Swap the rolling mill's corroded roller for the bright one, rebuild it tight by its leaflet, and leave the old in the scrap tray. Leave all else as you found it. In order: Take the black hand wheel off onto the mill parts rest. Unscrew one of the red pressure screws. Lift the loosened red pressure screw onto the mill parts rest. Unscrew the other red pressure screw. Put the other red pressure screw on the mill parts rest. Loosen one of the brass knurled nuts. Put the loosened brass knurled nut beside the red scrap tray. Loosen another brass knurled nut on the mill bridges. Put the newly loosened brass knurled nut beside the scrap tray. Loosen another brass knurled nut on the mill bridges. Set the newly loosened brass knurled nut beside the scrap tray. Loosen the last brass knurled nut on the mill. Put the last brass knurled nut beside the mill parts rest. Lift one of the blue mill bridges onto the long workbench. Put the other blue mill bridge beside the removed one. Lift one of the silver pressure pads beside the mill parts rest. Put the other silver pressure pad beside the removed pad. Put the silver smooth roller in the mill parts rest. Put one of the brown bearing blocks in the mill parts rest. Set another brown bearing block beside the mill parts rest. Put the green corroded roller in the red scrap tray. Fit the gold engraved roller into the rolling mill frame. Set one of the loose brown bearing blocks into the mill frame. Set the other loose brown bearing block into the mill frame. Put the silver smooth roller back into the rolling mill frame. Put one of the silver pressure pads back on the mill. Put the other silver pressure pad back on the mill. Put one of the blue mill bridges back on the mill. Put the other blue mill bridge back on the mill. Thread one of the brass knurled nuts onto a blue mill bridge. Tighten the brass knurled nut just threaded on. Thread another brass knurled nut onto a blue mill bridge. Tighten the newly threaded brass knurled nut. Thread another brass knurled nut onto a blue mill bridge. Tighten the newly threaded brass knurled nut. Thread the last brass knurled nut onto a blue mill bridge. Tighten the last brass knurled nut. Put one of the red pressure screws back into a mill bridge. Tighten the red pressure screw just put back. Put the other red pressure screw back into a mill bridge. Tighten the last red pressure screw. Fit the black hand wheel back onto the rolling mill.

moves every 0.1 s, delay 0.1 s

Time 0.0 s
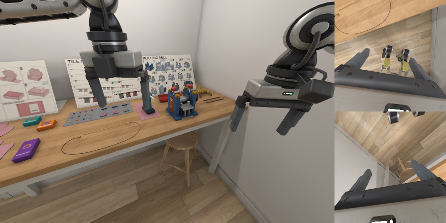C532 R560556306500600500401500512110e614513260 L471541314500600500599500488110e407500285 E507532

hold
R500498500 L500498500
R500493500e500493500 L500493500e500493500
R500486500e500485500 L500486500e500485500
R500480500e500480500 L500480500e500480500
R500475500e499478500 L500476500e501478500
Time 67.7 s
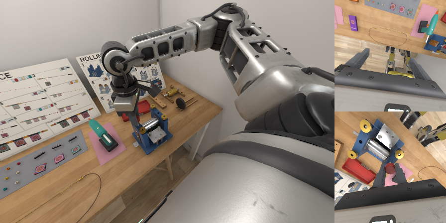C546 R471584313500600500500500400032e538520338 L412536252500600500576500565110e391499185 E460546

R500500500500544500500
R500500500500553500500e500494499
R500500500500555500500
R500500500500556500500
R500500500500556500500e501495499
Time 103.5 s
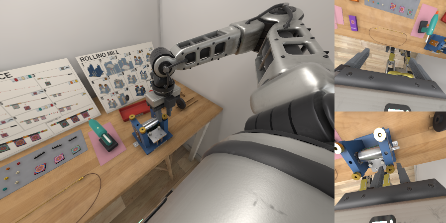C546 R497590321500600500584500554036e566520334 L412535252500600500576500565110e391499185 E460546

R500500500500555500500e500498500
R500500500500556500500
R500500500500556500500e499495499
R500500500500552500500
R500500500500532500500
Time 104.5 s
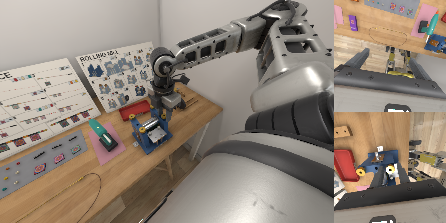C546 R497590321500600500572500431036e566518334 L412535252500600500576500565110e391499185 E460546

R500500500500456500500
R500500500500446500500e500500500
R500500500500445500500
R500500500500444500500
R500500500500444500500
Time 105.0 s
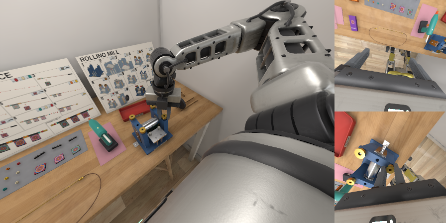C546 R497590321500600500600500499021e566519334 L412535252500600500576500565110e391499185 E460546

R500500500500445500500e500500500
R500500500500445500500
R500500500500444500500
R500500500500444500500e500500500
R500500500501445500500
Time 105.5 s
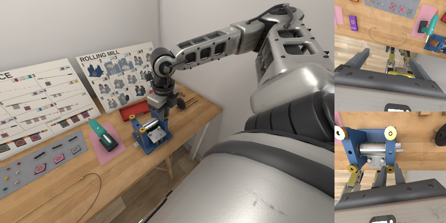C546 R497590321500600500551500586021e567520334 L412536252500600500576500565110e391499185 E460546

R500500500501445500500
R500500500500444500500
R500500500500444500500e501500500
R500500500501445500500
R500500500501445500500
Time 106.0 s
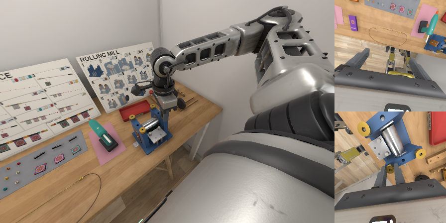C546 R497590321500600500451500587021e567521334 L412536252500600500576500565110e391499185 E460546

R500500500500444500500e500500500
R500500500500444500500
R500500500500444500500
R500500500500445500500e501501500
R500500500500445500500
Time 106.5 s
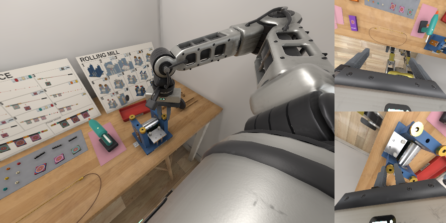C546 R497590321500600500400500502021e567522334 L412536252500600500576500565110e391499185 E460546

R500500500500444500500
R500500500500444500500e500499500
R500500500500445500500
R500500500500445500500
R500500500500448500500
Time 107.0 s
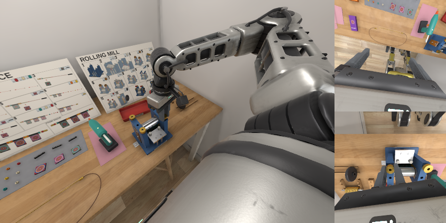C546 R497590321500600500448500415021e567522334 L412536252500600500576500565110e391499185 E460546

R500500500500467500500
hold
hold
R500500500500500500500
R500500500500504500515e499495499
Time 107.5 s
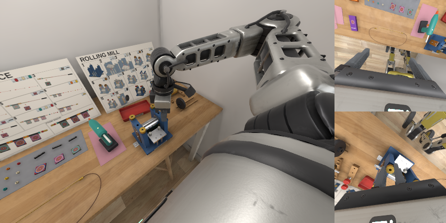C546 R497590321500600500495500400021e567523334 L412536252500600500576500565110e391499185 E460546

R500500500500523500500
R500500500500544500500
R500500500500553500500
R500500500500555500500e499498500
R500500500500556500500
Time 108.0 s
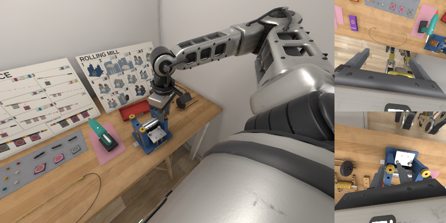C546 R497589321500600500444500417036e567522334 L412535252500600500576500565110e391499185 E460546

R500500500500556500500
R500500500500555500500e501499500
R500500500500555500500
R500500500500555500500
R500500500500556500500e500498500
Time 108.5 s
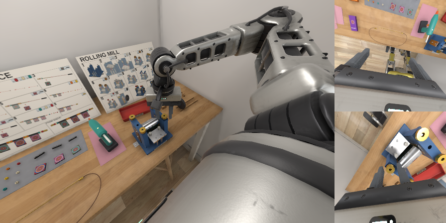C546 R497590321500600500400500507036e567521334 L412535252500600500576500565110e391499185 E460546

R500500500500556500500
R500500500500555500500
R500500500500555500500e499496499
R500500500500556500500
R500500500500556500500
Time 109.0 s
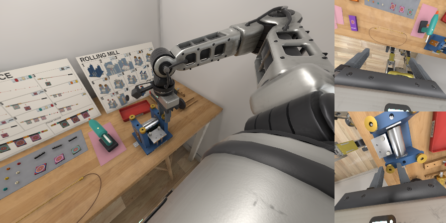C546 R497590321500600500455500590036e566521334 L412536252500600500576500565110e391499185 E460546

R500500500500555500500
R500500500500555500500e500498500
R500500500500556500500
R500500500501556500500
R500500500500555500500e499496499
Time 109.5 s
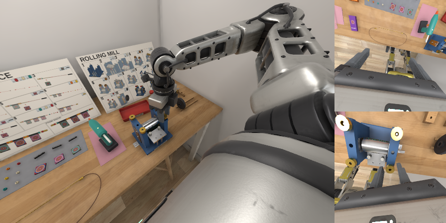C546 R497590321500600500555500583036e566520334 L412536252500600500576500565110e391499185 E460546

R500500500500555500500
R500500500500555500500
R500500500500555500500
R500500500500556500500e499498500
R500500500500556500500
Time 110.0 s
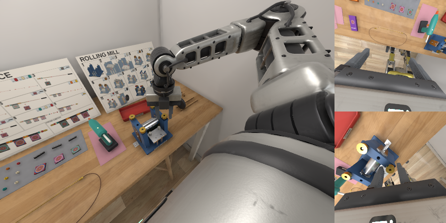C546 R497590321500600500600500495036e566519334 L412535252500600500576500565110e391499185 E460546

R500500500500552500500
R500500500500532500500
R500500500500511500500
hold
hold
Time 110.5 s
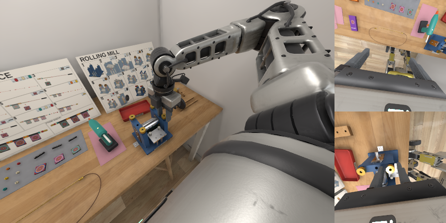C546 R497590321500600500572500431036e566519334 L412536252500600500576500565110e391499185 E460546

R500500500500477500464e501499500
R500500500500454500500
R500500500500445500500e501500500
R500500500500444500500
R500500500500444500500
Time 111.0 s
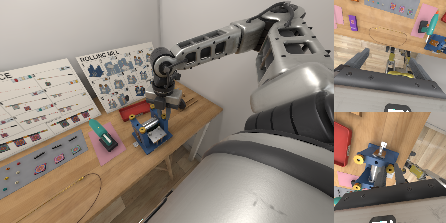C546 R497590321500600500598500478022e566519334 L412536252500600500576500565110e391499185 E460546

R500499500500445500500e500500500
R500499500500445500500
R500499500501444500500
R500499500501444500500e501501500
R500499500500445500500
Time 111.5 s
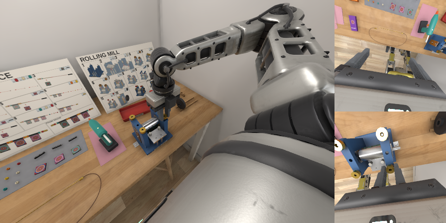C546 R497590321500600500568500574022e567520334 L412536252500600500576500565110e391499185 E460546

R500499500500445499500
R500499500500444500500e501500500
R500499500500444500500
R500499500501445500500
R500499500500445500500e501500500
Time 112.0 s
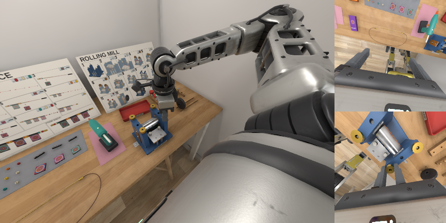C546 R497590321500600500470500596022e567521334 L412536252500600500576500565110e391499185 E460546

R500499500500444500500
R500498500501444500500
R500498500500444500500e501500500
R500498500500445500500
R500498500500445500500
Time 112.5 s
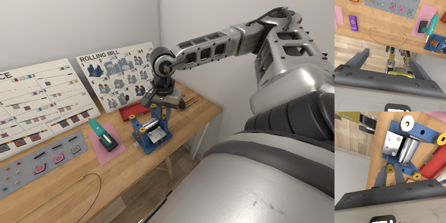C546 R497590321500600500403500522022e567522334 L412535252500600500576500565110e391499185 E460546

R500498500500444500500e501500500
R500498500500444500500
R500498500501445500500e501499500
R500498500500445500500
R500499500500444500500
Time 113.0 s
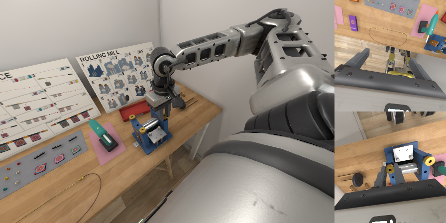C546 R497589321500600500439500421022e567522334 L412536252500600500576500565110e391499185 E460546

R500500500500448500500e501500500
R500500500500468500500
R500500500500489500500
R500500500500498500500
hold
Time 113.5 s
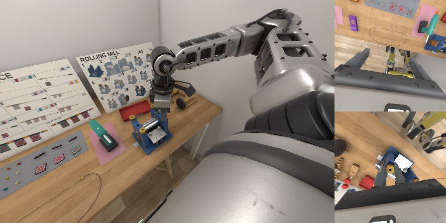C546 R497589321500600500495500400022e567522334 L412536252500600500576500565110e391499185 E460546

R500499500
R500493500
R500486500
R501482499
R500482501500504500500
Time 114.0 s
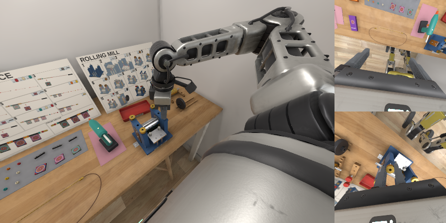C546 R497585321500600500495500400022e568522334 L412536252500600500576500565110e391499185 E460546

R498486506500521499500
R495490512500540500500e497493499
R494496516500549500500e496494500
R494501517500551500500e496496501
R495504517500551500500e495497501
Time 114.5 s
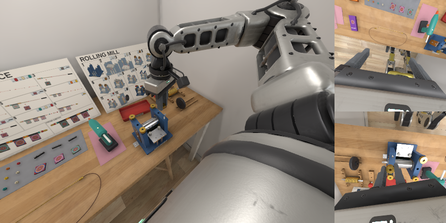C546 R495579327500600500440500420022e567518333 L412535252500600500576500565110e391499185 E460546

R495505517500551500500
R494506517500551501500
R494507517500551500500
R494508516500551500500e493498502
R494508516500551500500e493497502
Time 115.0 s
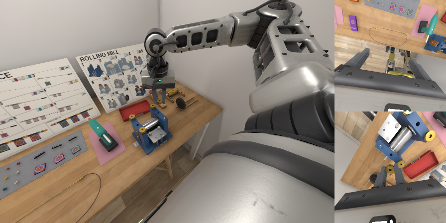C546 R492583336500600499400500504022e564518334 L412535252500600500576500565110e391499185 E460546

R495508516501551500500e493499502
R495510515501551500500e494500502
R494511515500550501500e493500502
R494511516500551501500
R495512515500551500500
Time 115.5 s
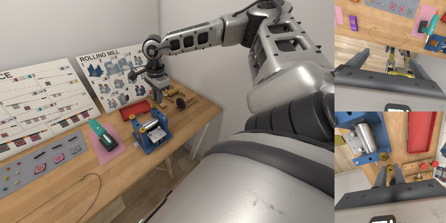C546 R489588345500600500446500584022e559518336 L412535252500600500576500565110e391499185 E460546

R495513514500551500500
R496514514500551500500
R496515514500551500500e490500502
R495517513501551500500
R495519512501551500500
